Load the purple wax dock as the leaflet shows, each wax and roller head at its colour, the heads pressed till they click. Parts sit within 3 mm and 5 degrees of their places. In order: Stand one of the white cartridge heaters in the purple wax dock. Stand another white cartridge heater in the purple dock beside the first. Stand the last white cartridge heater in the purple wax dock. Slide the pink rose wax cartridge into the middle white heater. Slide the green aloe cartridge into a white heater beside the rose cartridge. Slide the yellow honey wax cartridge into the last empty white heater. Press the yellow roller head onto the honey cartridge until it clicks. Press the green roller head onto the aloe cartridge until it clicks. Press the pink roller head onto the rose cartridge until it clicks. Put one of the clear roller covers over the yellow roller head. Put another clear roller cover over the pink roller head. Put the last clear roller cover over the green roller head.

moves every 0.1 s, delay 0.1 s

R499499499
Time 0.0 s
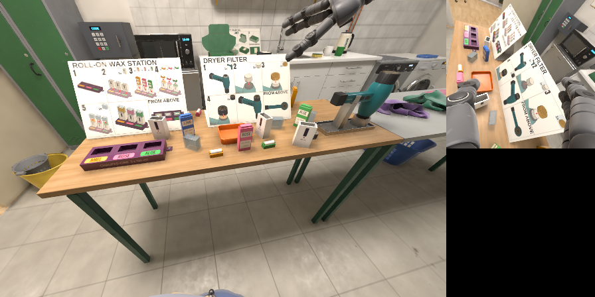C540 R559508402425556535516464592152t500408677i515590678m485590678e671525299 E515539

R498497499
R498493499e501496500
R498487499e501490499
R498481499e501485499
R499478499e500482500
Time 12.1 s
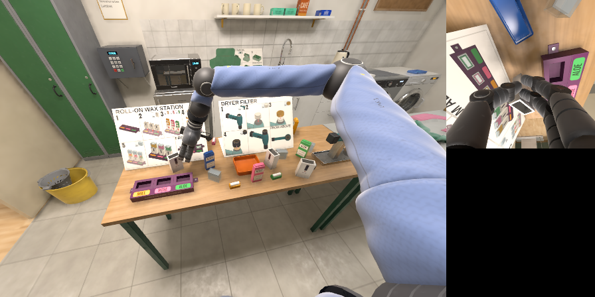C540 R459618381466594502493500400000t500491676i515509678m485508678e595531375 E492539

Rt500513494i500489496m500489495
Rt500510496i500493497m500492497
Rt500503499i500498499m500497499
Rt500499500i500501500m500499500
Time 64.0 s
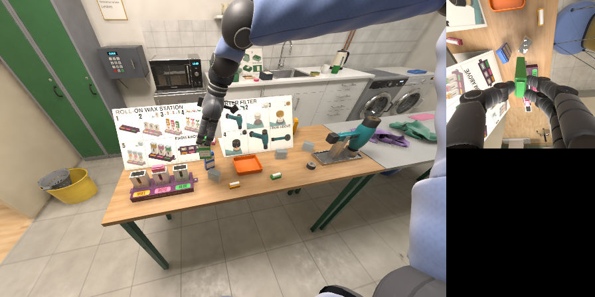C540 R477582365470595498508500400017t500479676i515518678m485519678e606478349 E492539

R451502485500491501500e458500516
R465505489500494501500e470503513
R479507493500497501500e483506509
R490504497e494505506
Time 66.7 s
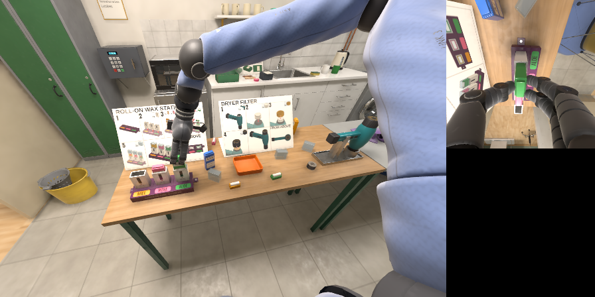C540 R457602360471595492520498402017t500479676i515518678m485519678e587488362 E492539

R499512499
R499507498
R500505498
hold
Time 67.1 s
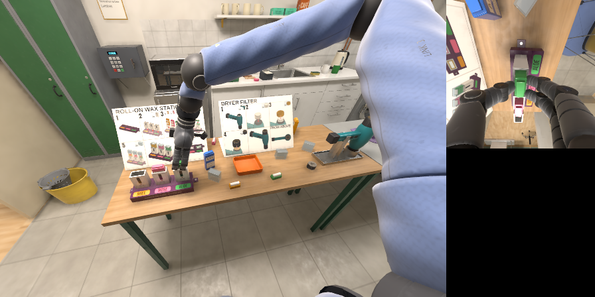C540 R457608360470595492520498402017t500479676i515518678m485519678e586491363 E492539

hold
R499500499
hold
Rt500511496i500492497m500493498
Rt500504499i500497499m500498499
R499500499t500499500i500501500m500501500
Rt500498500i500502500m500502500
Rt500497500i500503500m500503500
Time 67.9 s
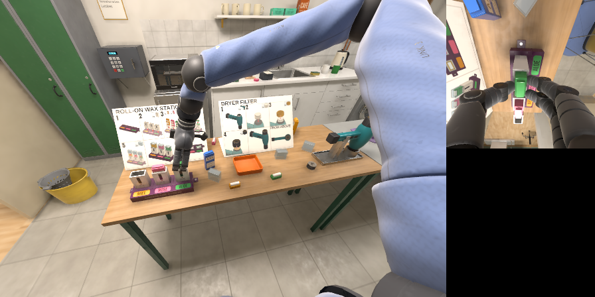C540 R458609360470595492520498402020t500478676i515520678m485521678e587491364 E492539

R499500499t500496500i500504500m500504500
Rt500493500i500508500m500507500
Rt500495500
hold
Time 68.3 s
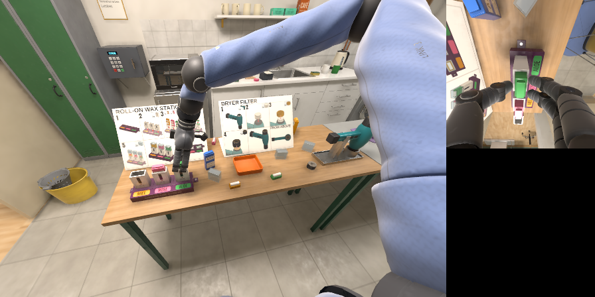C540 R458609360470595492520498402033t500471676i515527678m485527678e587491364 E492539

Rt500499500
hold
hold
R500491499
R504482501
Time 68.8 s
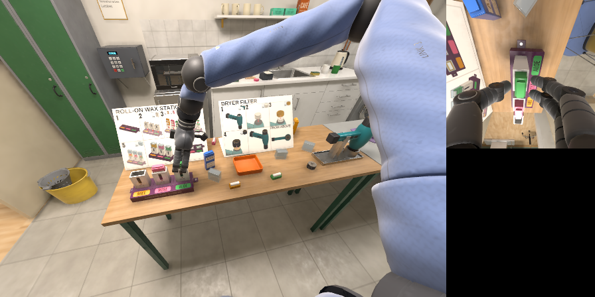C540 R458608360470595492520498402036t500470676i515529678m485528678e587491363 E492539

R516474508500504500500
R530472516500509499500i500499500e535489484
R544473524500513499500e545491480
R551478528499516499500e550496479
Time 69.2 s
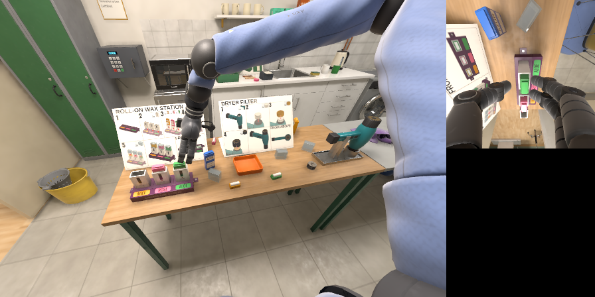C540 R469597367470595496509498400035t500470676i515528678m485528678e600486357 E492539

R554482530499518499500e551501479
R554484532500518499500e548503479
R554485531500518499500e544503478
R555485532499518498500e542504478
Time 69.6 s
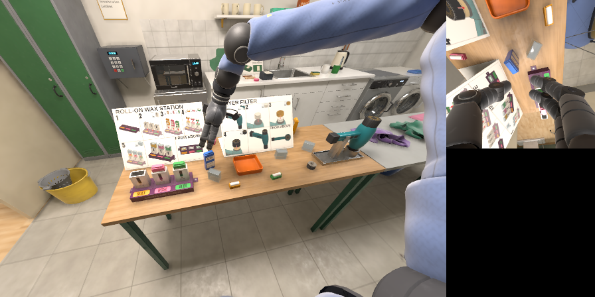C540 R492591380470595502483497401035t500470676i515528678m485528678e621487348 E492539

R555485531499519498500e538505478
R555485531500519498500e535505479
R555485532500518498500e533505479
R555485531500518499500e529506480
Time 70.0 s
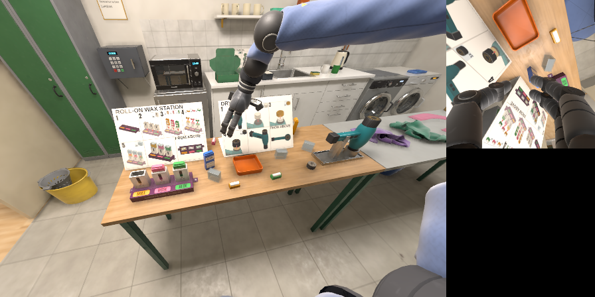C540 R516585394472596508458496409035t500470676i515528678m485528678e637489338 E492539

R555486532500518499500e527506481
R555485531500518498500e523505483
R556485531499519498500e520505484
R555484531500519499500e518505485
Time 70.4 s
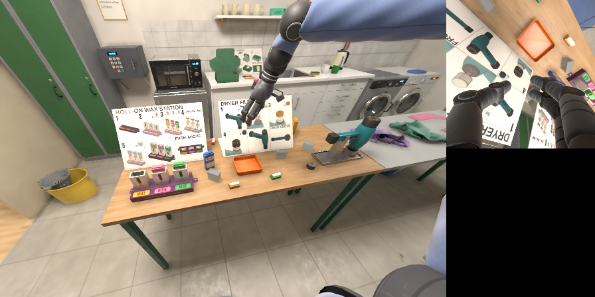C540 R539580408476596514436494424035t500470676i515528678m485528678e647491330 E492539

R555485531500519499500e516505487
R556485531500518498500e513504489
R556485530500518498500e510503491
R556485530500519498500e508502493
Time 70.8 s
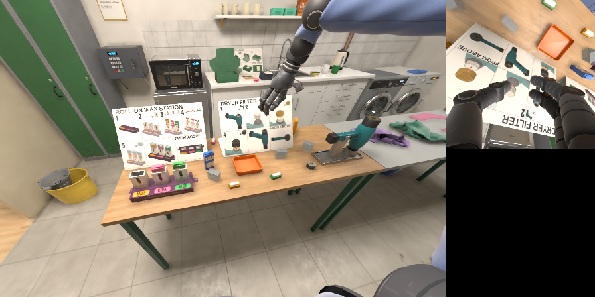C540 R563574421480596518418494443035t500470676i515528678m485528678e653493325 E492539

R556484530500519499500e505502495
R556485530500518499500e503501497
R557485530500519499500e501501499
R557487529500519499500e499500502
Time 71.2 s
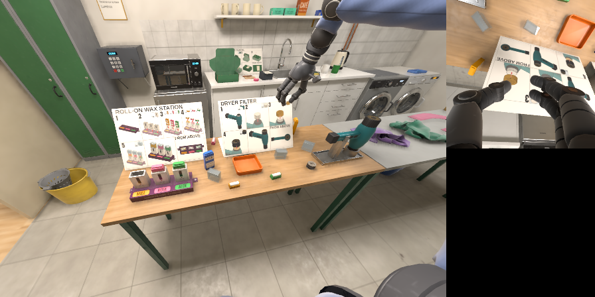C540 R587569434485597521406493467035t500470676i515528678m485528678e656493322 E492539

R557494529500519499500e498503505
R555502529500518499500e497506508
R551518528500518499500e498513512
R544533528500519499500e498518515
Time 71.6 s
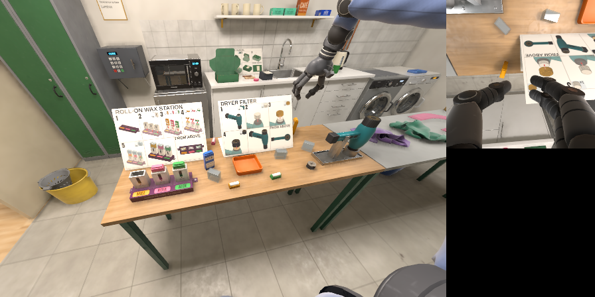C540 R611570446491597523401492493035t500470676i515528678m485528678e655495324 E492539

R534545529500519499500
R522550528500517499500
R508548525501513499500
R497541520501508499500e490518521
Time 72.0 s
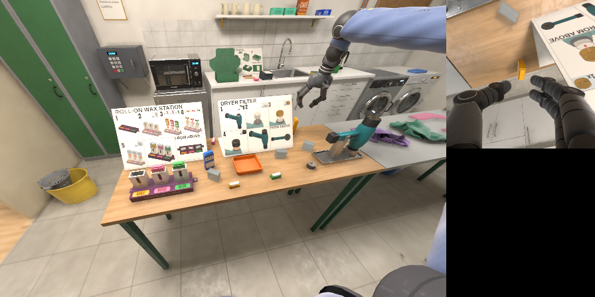C540 R621591457497597523402493517035t500470676i515528678m485528678e653504332 E492539

R491529514
R490518508
R494509503
hold
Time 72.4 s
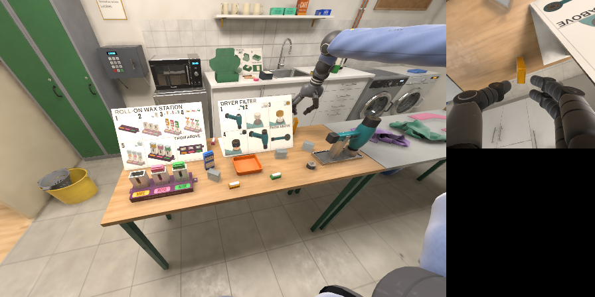C540 R619600462498597523402493520035t500470676i515528678m485528678e651507336 E492539

hold
hold
R498498499
hold
R498497499
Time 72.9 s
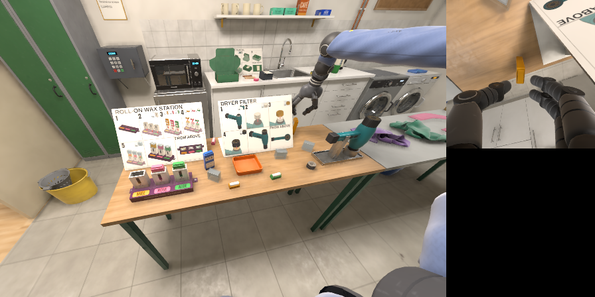C540 R619601462498597524402493520035t500470676i515528678m485528678e650507336 E492539

R498497499
hold
hold
hold
R499504500
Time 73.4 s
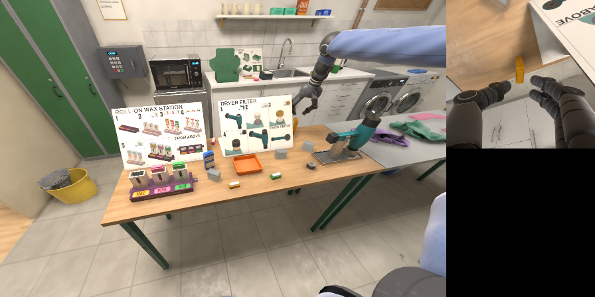C540 R619600462498597524402493519035t500470676i515528678m485528678e650507337 E492539

R500510501500499500500
R500518503
R500522504501499500500
R499521504501499500500
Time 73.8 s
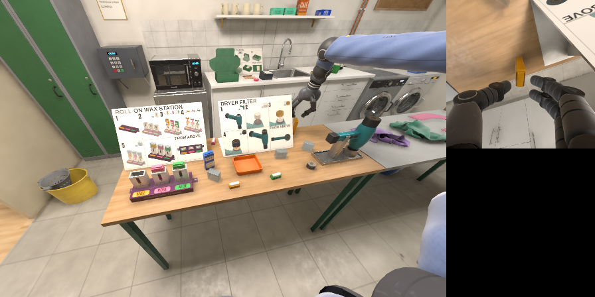C540 R619608464498597524402493518035t500470676i515528678m485528678e650511338 E492539

R499517503t500503500i500498500m500497500e501520508
R498510502t500503499i500497499m500498499e500518508
R499508501t500502500i500498500m500498500
Rt500504499i500496499m500497499
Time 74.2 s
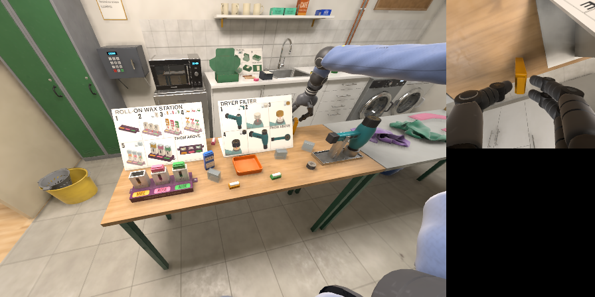C540 R619614465497597524402493518031t500473676i515526678m485526677e651516340 E492539

R499499499t500500501i500500501m500499501
Rt500503500i500497500m500498500
Rt500501501m500499501
Rt500504500i500495500m500496500
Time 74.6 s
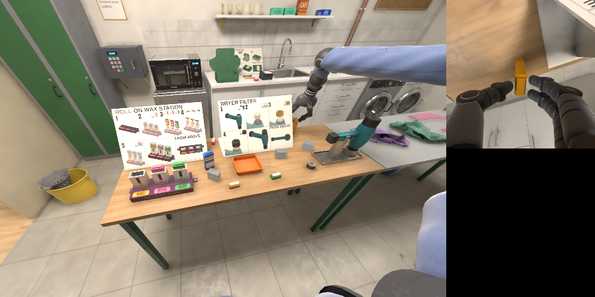C540 R619614465497597524402493518026t500475676i515523678m485524678e651517340 E492539

Rt500504500i500495500m500496500
R499498499t500505500i500495500m500495500
Rt500501500i500495500m500496500
Rt500501500i500498500m500499500
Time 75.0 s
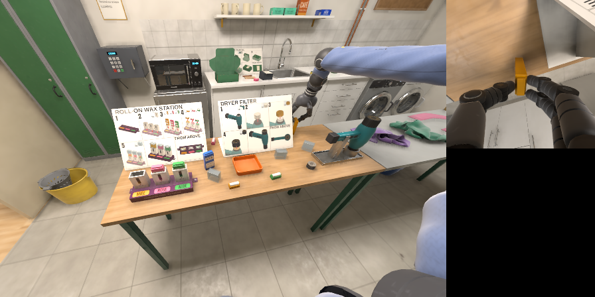C540 R619614465497597524402493518020t500477677i515519679m485520678e651517340 E492539

Rt500507497i500495498m500496498
Rt500513495i500492496m500492497
Rt500515494i500490496m500490497
R499498499m500491497
Ri500489496m500490497
hold
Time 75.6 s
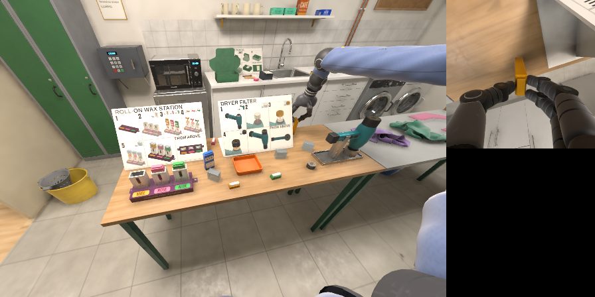C540 R619614465497597524402493518017t500480676i515518678m485519678e651517340 E492539

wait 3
R500498499
hold
R500498498
hold
hold
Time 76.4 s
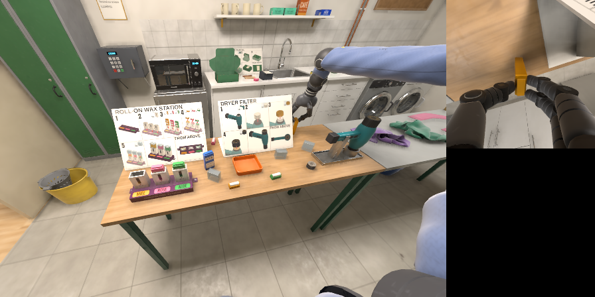C540 R619614465497597524402493518017t500480676i515518678m485519678e651517340 E492539

R499489497
R499479495
R500461490
R501448485500499500500e500480492
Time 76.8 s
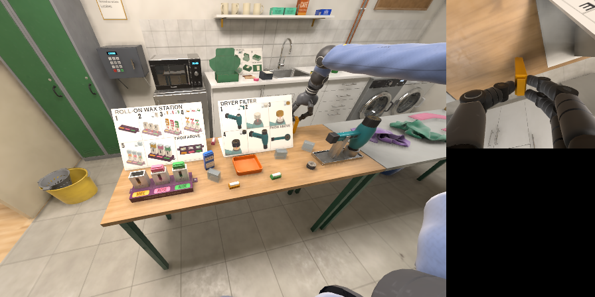C540 R619609464497597524402493518017t500480676i515518678m485519678e652514338 E492539

R501438481499497500500e501475487
R500435478499494500500e501475486
R494433478499490500500e499475487
R487434479499487500500e494474491
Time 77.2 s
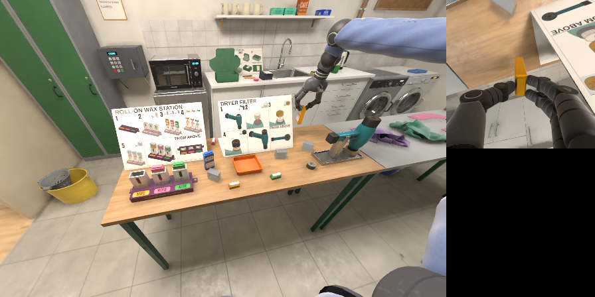C540 R620584457496597524401493511017t500480676i515518678m485519678e654503330 E492539

R480434482499485499500e488472495
R474437483499485499500e483467495
R462446480499485500500e478456491
R452457476499485500500e477455487
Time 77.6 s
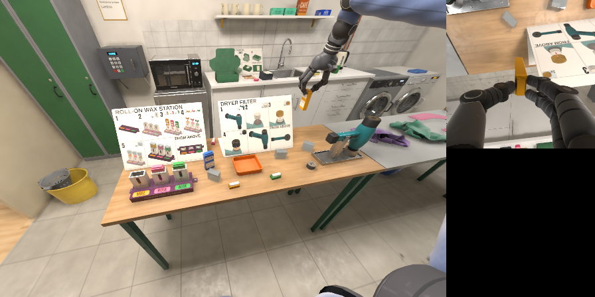C540 R611559449491597523401493491017t500480676i515518678m485519678e649488326 E492539

R444473472500486500500e484470491
R440488471500486500500e492487496
R439498470499485500500e495495501
R437502470499485500500e495498504
